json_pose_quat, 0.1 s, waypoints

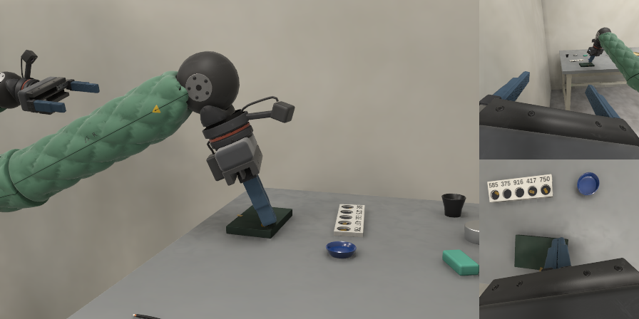R 648 -567 849, 30 -24 -93, -63 -78 0, 0. L 574 39 988, 54 -84 -7, -82 -50 -26, 110. Camera 207 -1166 1093, 54 81 -21, 83 -56 -3
{"right": {"position": [0.648, -0.567, 0.849], "rotation": [0.065, 0.926, -0.325, 0.182], "gripper": 0.000}, "left": {"position": [0.574, 0.039, 0.988], "rotation": [0.245, 0.590, -0.433, 0.636], "gripper": 0.110}}

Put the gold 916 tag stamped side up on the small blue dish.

{"right": {"position": [0.655, -0.566, 0.864], "rotation": [0.064, 0.926, -0.325, 0.183]}, "left": {"position": [0.574, 0.039, 0.989]}}
